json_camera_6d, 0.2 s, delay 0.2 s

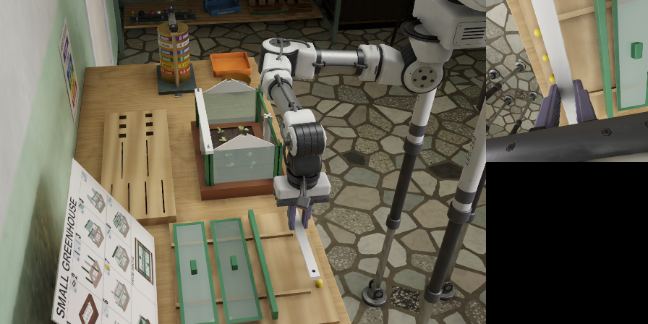R 121 134 1273, -2 80 61, -99 8 -13, 19. Base. Camera 1013, 1 -79 -61
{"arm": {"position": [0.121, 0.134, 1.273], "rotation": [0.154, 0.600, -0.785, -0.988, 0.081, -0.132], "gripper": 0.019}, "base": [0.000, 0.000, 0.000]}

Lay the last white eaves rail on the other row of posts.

{"arm": {"position": [0.114, 0.045, 1.293], "rotation": [0.171, 0.609, -0.775, -0.985, 0.092, -0.145], "gripper": 0.000}, "base": [0.000, 0.000, 0.000]}
